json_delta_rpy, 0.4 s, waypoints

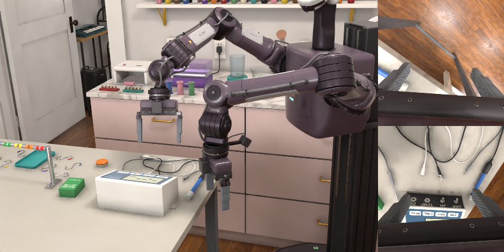R 623 23 126, 13 31 -94, -92 39 0, 110. L 527 276 40, 0 0 -100, 0 100 0, 110. Camera 919 1409 688, -26 -90 -35, -96 29 -4

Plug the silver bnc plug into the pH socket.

{"right": {"position": {"x": -0.2, "y": -0.1, "z": -10.9}, "rotation": {"roll": 0.0, "pitch": 0.0, "yaw": 0.1}}, "left": {"position": {"x": -0.3, "y": 0.2, "z": -10.9}, "rotation": {"roll": 0.1, "pitch": 0.0, "yaw": 0.0}}}
